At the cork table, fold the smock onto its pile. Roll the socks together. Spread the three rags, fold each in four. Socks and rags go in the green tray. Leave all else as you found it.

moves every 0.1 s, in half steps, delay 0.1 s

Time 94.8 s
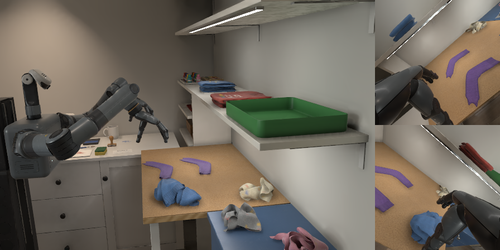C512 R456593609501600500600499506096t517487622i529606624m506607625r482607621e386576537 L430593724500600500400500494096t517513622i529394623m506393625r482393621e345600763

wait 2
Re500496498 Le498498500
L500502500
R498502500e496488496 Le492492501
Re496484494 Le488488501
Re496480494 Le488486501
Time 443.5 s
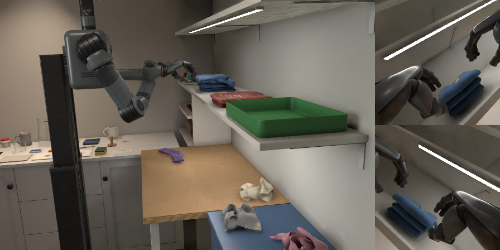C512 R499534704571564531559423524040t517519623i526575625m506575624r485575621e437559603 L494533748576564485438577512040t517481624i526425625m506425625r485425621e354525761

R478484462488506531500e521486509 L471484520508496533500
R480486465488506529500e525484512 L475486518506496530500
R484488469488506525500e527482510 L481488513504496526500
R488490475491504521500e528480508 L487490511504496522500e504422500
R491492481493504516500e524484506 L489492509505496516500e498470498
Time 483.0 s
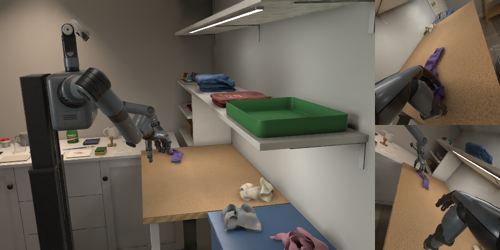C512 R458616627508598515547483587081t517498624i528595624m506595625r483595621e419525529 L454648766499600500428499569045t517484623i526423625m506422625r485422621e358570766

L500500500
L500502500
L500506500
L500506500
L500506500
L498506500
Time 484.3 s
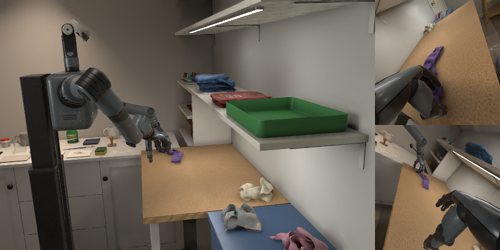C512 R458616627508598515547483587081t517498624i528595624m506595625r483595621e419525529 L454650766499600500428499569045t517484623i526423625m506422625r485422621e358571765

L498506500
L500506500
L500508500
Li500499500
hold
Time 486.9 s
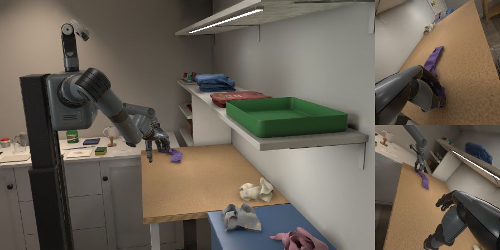C512 R458616627508598515547483587081t517498624i528595624m506595625r483595621e419525529 L454651766500600500428500569010t517465623i525432624m506445625r487449621e359571765

Lt500496500i500499500
Lt500496500
Lt499496500
Lt499496500
Lt500496500
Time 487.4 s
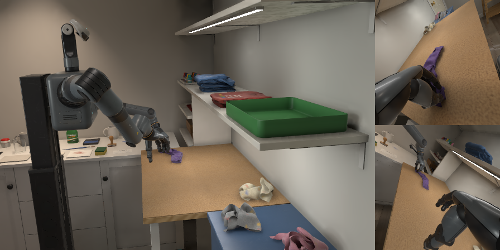C512 R458616627508598515547483587081t517498624i528595624m506595625r483595621e419525529 L454651766500600500428500569004t517459624i525431624m506445625r487452621e359571765

Lt500495500
Lt501490496i500505499m500504498r499492500
L496508502t503479490i499512497m500508497
Lt505472484i499517495m500511495
Lt503478488m500510496r500498500
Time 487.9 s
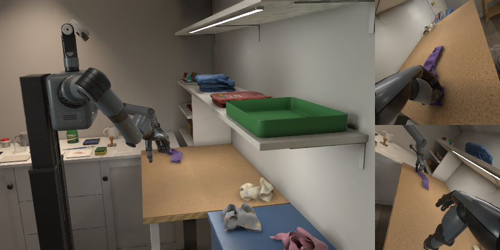C512 R458616627508598515547483587081t517498624i528595624m506595625r483595621e419525529 L454651766500600500428500569000t518449621i525435623m506445624r487447621e359571765

Lt503482490
L496508502
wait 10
L500500502
L498496502502498504500
L500490500506498506500
L502482498507500509500
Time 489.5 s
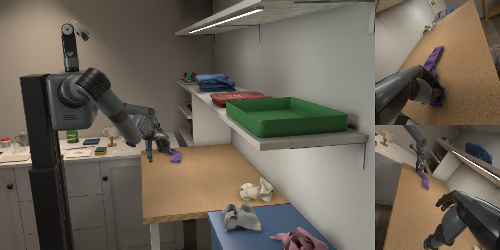C512 R458616627508598515547483587081t517498624i528595624m506595625r483595621e419525529 L454651766499600501427499569000t518445619i525437623m506447624r487445621e359571765

L508472497509500511500
L510470495511500513500
L513472493513500513500
L509480493509500511500
Lt503484490
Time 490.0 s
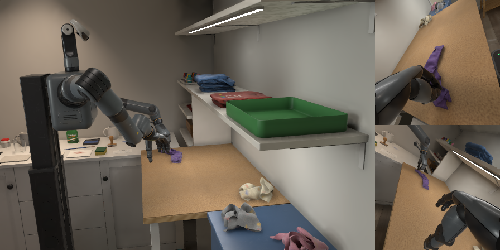C512 R458616627508598515547483587081t517498624i528595624m506595625r483595621e419525529 L455645765489599509428486568000t518445619i525437623m506448624r487445621e362566768

L500498500502500502500
hold
Lt502488493i499509497m500506497
Lt501492495i499506498m500504498r500499500
L502500500498500498500t500506500i500499500m500496500r499493501
L502498500494500494500t499524504i501490502m500486502r499486500
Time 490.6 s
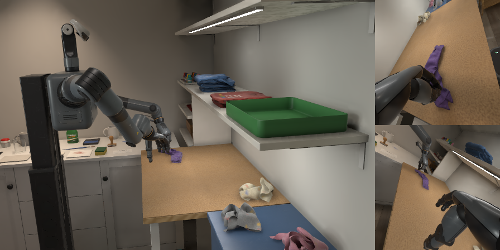C512 R458616627508598515547483587081t517498624i528595624m506595625r483595621e419525529 L456643765486598513428481567000t518445619i525437623m506448624r487445621e363565768

L504498500493500491500t498537504i501485502m500473503r499484500
L504498500493500489500m500478502
L506500500491502489500t499520501m500488499r499490500
L508502499489502489500
L510502499491500489500
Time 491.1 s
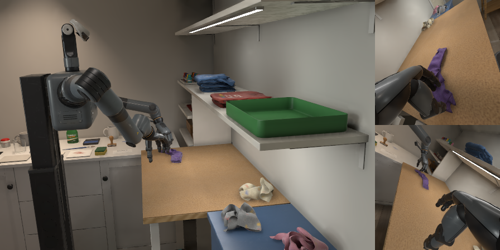C512 R458616627508598515547483587081t517498624i528595624m506595625r483595621e419525529 L457643765493599507427490568040t516480623i526423625m506424626r485428621e361567767

L506504498494500494500
L506504498496500496500i500501500
L504504498t501499500
L502504498
L502504498
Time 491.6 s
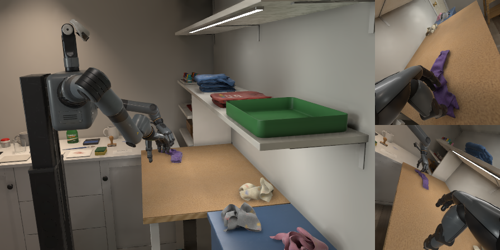C512 R458616627508598515547483587081t517498624i528595624m506595625r483595621e419525529 L460644764500600500427499569045t516484623i526423625m506423625r485423621e361569766

hold
hold
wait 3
L500504500
L500510500498500498500
L500514500
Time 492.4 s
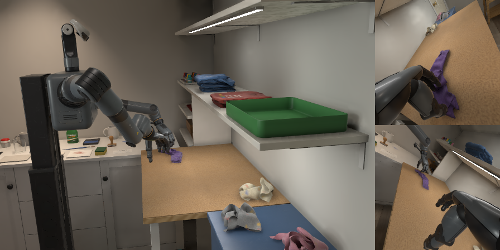C512 R458616627508598515547483587081t517498624i528595624m506595625r483595621e419525529 L460645764500600500427499569045t517484623i526423625m506423625r485423621e362570766

L498518502500500500500
L498516500
L500512500
L500506500
hold
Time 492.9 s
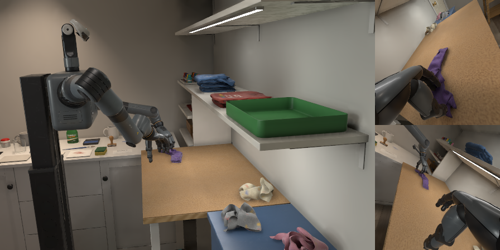C512 R458616627508598515547483587081t517498624i528595624m506595625r483595621e419525529 L460648764500600500428500569045t517484623i526423625m506423625r485423621e362572765

hold
hold
L500504500
L500506500
L500506500
L500506500
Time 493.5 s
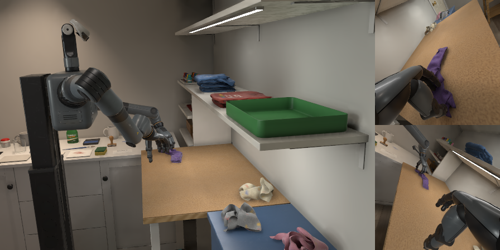C512 R458616627508598515547483587081t517498624i528595624m506595625r483595621e419525529 L460649764500600500428500569044t517484623i526423625m506423625r485423621e363573764

L500508500
L500508500
hold
Li500500499
hold
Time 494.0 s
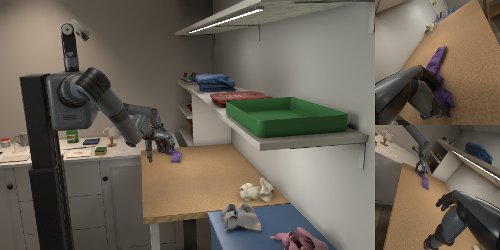C512 R458616627508598515547483587081t517498624i528595624m506595625r483595621e419525529 L460651764500600500428501569044t517484623i526423625m506423625r485423621e363574764

hold
hold
L500504500
L500506500
hold
L500506500
Li500500501
L498508500
Li500499501
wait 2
Lt500497500i500503500m500503500r500504500
Lt500495500i500505500m500504500r500506500
Lm500505500
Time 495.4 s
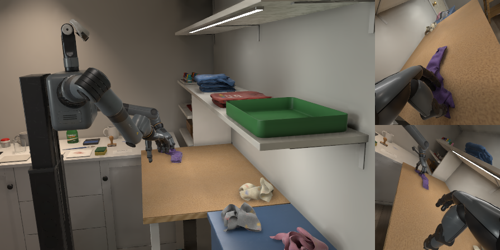C512 R458616627508598515547483587081t517498624i528595624m506595625r483595621e419525529 L460651764501600499427501569042t517483623i526425625m506425624r485424621e363574764

L498508502t500496500i499505500m500505500r501506500
Lt500496500i499506500m500505500r501506500
Lt500496500m500505500r501506500
Lt500496500i500502499m500505500r501506500
Lt500496500m500505500r501506500
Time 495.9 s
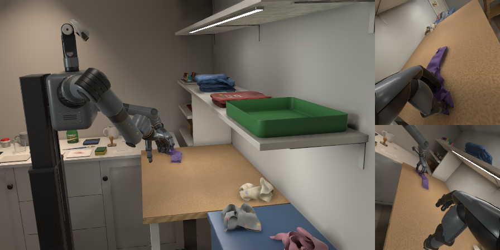C512 R458616627508598515547483587081t517498624i528595624m506595625r483595621e419525528 L460651763501600499428501569032t517477624i526427625m506432624r486434621e363574764

Lt500496500m500505500r501506500
Lt500495500i500501500m500505500r501506499
Lt500495500i500499500m500505500r501506499
Lt500494500m500505500r501506500
Lt500493500m500506500
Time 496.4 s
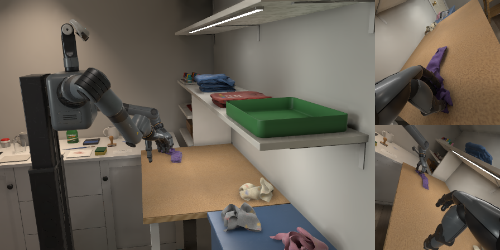C512 R458616627508598515547483587081t517498624i528595624m506595625r483595621e419525529 L460651764501600500427501569026t517474624i526426625m506437625r487443621e363574764

Lt500493499m500501499r500505500
Lt500492499m500500499r501506500
Lt500493499r501506500
Lt501492498i500503500m500503500r499490500
Lt502482493i499510498m500506498
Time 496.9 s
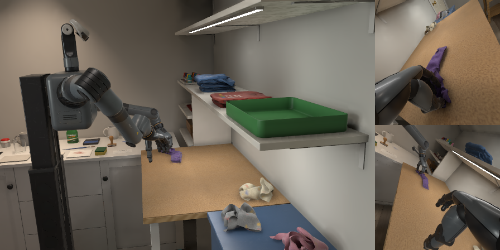C512 R458616627508598515547483587081t517498624i528595624m506595625r483595621e419525529 L460651764501600500427501569021t516468624i526425624m506437624r487451621e363574764

Lt504472488i499517496m500510496
Lt503476489i499517496
Lt502485493
Lm500507498r500501500
L498506502t501487494i499509498m500508498
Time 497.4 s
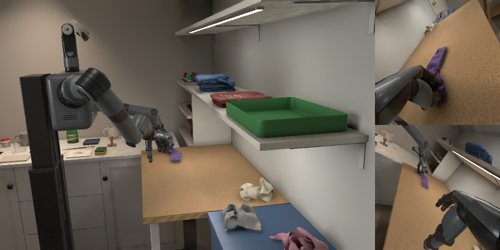C512 R458616627508598515547483587081t517498624i528595624m506595625r483595621e419525529 L460651764501600500428501569000t519451618i525435623m506442623r486439621e363574764

L498508502t501486493i499510497m500509497
Lr500501500
Lt502485493i499511497m500509497r500502500
hold
hold
Lt502484492i499512496m500510496r500501500
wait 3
L500500502
L498498502504500504500
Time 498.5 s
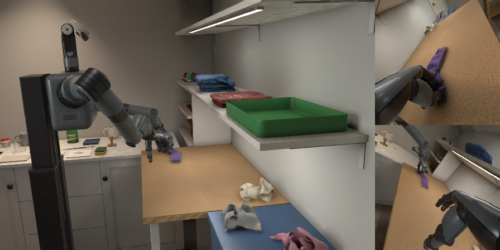C512 R458616627508598515547483587081t517498624i528595624m506595625r483595621e419525529 L460651764501600500428501569000t519451619i525435623m506442624r486442621e363574764

L500492502506500506500
L500484500505500508500
L502476498509500511500
L504472496513500513500r500501500
L506474494513500515500
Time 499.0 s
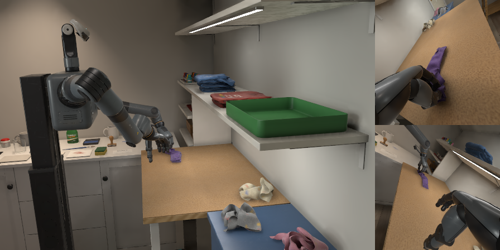C512 R458616627508598515547483587081t517498624i528595624m506595625r483595621e419525529 L460648764495600505428493569000t519451619i525435623m506442624r486442621e364571765

L511478493513500515500t502483491
L511480491513500515500
L511482489513500513500
L511488489511500513500
L511492489509500511500m500510496
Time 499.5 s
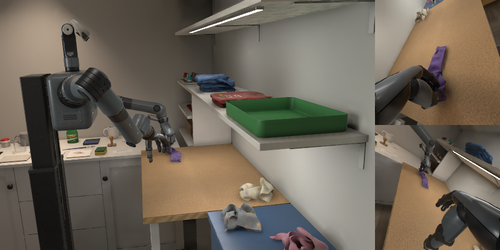C512 R458616627508598515547483587081t517498624i528595624m506595625r483595621e419525529 L462642762482597516430476567000t519451619i525435623m506443624r487443621e370567767

L509494491508500507500
L506496494506500504500
hold
Li499513496m500510495
hold
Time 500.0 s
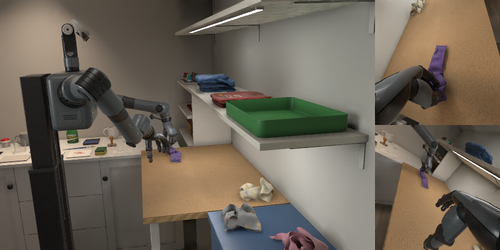C512 R458616627508598515547483587081t517498624i528595624m506595625r483595621e419525529 L464641760475594524432466564000t519451619i525435623m506443625r487443621e374567767

hold
L502498496504500504500
L504498494506500506500
L507498492509500509500
L509498491511502513500
L511496489515502517500
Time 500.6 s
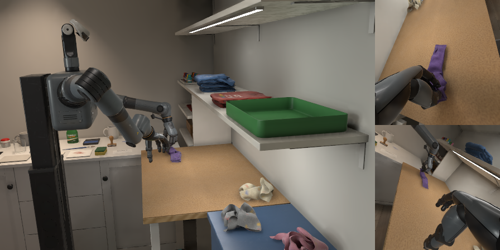C512 R458616627508598515547483587081t517498624i528595624m506595625r483595621e419525529 L464640760471592527433460563000t519451619i525436624m506443625r487443621e377568766

L513498487519500519500
L513500485519500519500
L513500485519500519500
L513502485519502519500
L513504485519502519500
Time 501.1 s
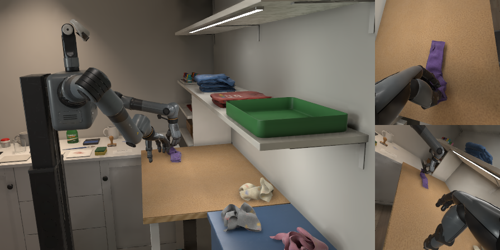C512 R458616627508598515547483587081t517498624i528595624m506595625r483595621e419525529 L467640757458581540441442556000t519451619i525436624m506443625r487443621e389570762

L513508487519502519500
L513510487519502519500
L511510487517502517500
L509508489513502513500
L505506492511502509500
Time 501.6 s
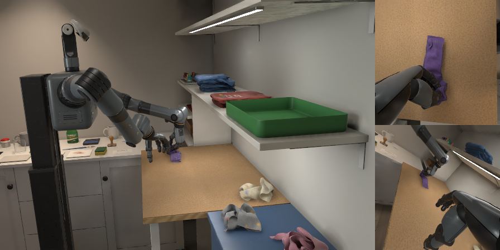C512 R458616627508599515547483587081t517498624i528595624m506595625r483595621e419525529 L470641754444562555456422544000t519451619i525436624m506443625r487443621e403573754

L502504494508502507500
hold
hold
hold
hold
L502502498502500500500
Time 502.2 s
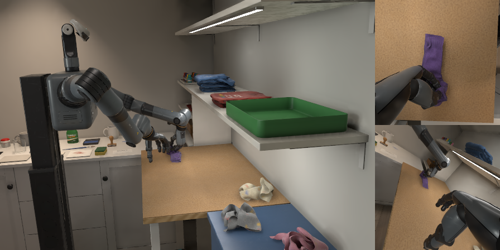C512 R458616627508598515547483587081t517498624i528595624m506595625r483595621e419525529 L471642753441556559461417540000t519451619i525436624m506443625r487443621e407573751

L504504496502500502500
L506504494502500502500
L507504492502502502500
L506504494502502502500
L504504496502500502500
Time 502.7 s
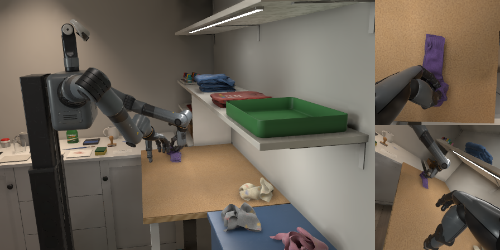C512 R458616627508598515547483587081t517498624i528595624m506595625r483595621e419525529 L472643752441554559462416538000t519451619i525436624m506443625r487443621e409574749

hold
hold
hold
L500498498t502483491i499512496
L502496498t500494497i499507498m500503498r500496500
L504496496500502500500t499513502i500499500m500493499r499491500
